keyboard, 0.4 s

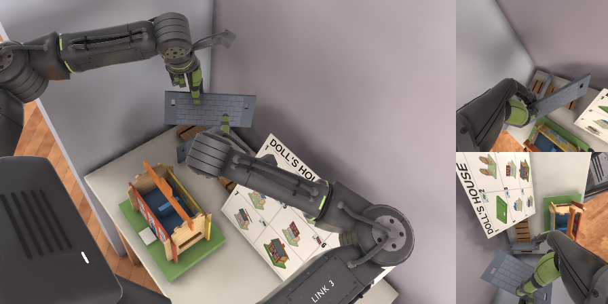R 36 641 489, 10 31 95, -4 95 -30, 96, tips 15 -12 123, 24 106 124, 7 106 125, -10 40 66, -21 39 59. L -29 625 603, 17 95 -26, 6 -28 -96, 1, tips 15 -38 124, 24 -55 125, 7 -54 126, -10 -42 56, -22 -42 51. Base. Camera 1744, 6 81 58, 100 -7 0

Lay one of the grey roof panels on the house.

L> d33 s48 k4 e9 l1 x1 thumb -1 0 0
